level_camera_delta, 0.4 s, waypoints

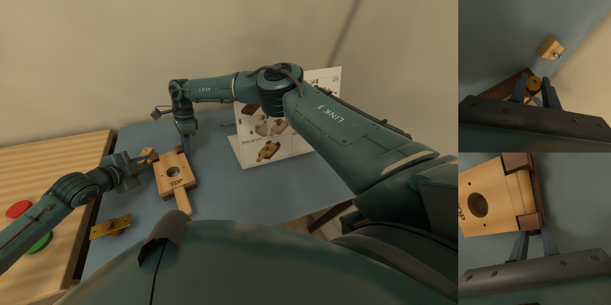R -165 420 401, -10 96 -26, -47 19 86, 25. L -292 425 333, 23 56 80, -32 -73 60, 27. Base. Head -18 48. Camera 466, 0 74 67, 100 0 0

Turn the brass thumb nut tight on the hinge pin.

R500502499509500505490 L499502501479501489515 B500500500 E500500
